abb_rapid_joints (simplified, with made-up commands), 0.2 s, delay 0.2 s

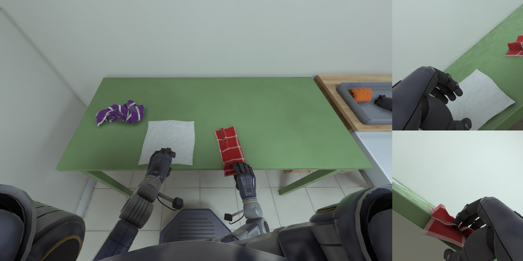R joints 77 -35 -6 77 97 -82 -139, 345 -185 793, 81 10 -57, 57 7 82, 39, tips 15 19 124, 21 74 126, 4 74 125, -13 75 122, -28 77 109. L joints -15 -43 -9 124 -33 -20 30, 339 103 903, 45 -10 -89, -87 18 -47, 39, tips 15 -20 124, 21 -74 126, 4 -74 126, -12 -74 121, -28 -76 109. Torso joints 642. Base. Head 0 56. Camera 102 1 1491, 56 0 -83, 0 -100 0
T_ROB_R: MoveAbsJ [77.3,-34.9,-6.0,77.0,97.0,-82.0,-138.8], v10, fine, tool0;
T_ROB_R: g_MoveTo 39.5;
T_ROB_R: Set_thumb [15.0,19.5,124.4];
T_ROB_R: Set_index [21.1,73.8,125.8];
T_ROB_R: Set_middle [4.1,74.1,125.2];
T_ROB_R: Set_ring [-12.8,74.9,121.9];
T_ROB_R: Set_little [-27.8,76.7,108.9];
T_ROB_L: MoveAbsJ [-14.7,-42.7,-8.5,124.5,-33.0,-19.8,30.3], v10, fine, tool0;
T_ROB_L: g_MoveTo 38.8;
T_ROB_L: Set_thumb [15.3,-19.9,124.5];
T_ROB_L: Set_index [21.1,-73.7,125.5];
T_ROB_L: Set_middle [4.1,-73.7,125.5];
T_ROB_L: Set_ring [-12.4,-74.3,121.4];
T_ROB_L: Set_little [-27.9,-76.0,109.0];
Set_torso [641.5];
Set_base [0.0,0.0,0.0];
Set_head [-0.1,56.0];

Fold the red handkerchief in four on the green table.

T_ROB_R: MoveAbsJ [77.2,-35.2,-5.6,77.5,97.0,-82.2,-138.4], v10, fine, tool0;
T_ROB_R: g_MoveTo 27.3;
T_ROB_R: Set_thumb [15.0,25.5,124.4];
T_ROB_R: Set_index [21.1,66.8,125.8];
T_ROB_R: Set_middle [4.1,69.1,125.2];
T_ROB_R: Set_ring [-12.8,68.9,121.9];
T_ROB_R: Set_little [-27.8,70.7,108.9];
T_ROB_L: Set_thumb [15.4,-19.8,124.5];
T_ROB_L: Set_little [-27.8,-76.2,109.0];
